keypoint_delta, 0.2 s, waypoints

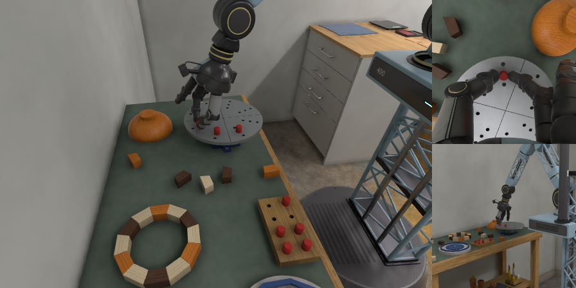R -51 390 599, -32 94 -8, -43 -7 90, 13, tips 0 -20 176, 30 105 172, 0 17 178, -30 100 174. Base. Camera 490, -1 63 78, 100 1 0

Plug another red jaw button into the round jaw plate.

R500502500494499513505501489t500505499i500506496m500492498r500500500 B500500500
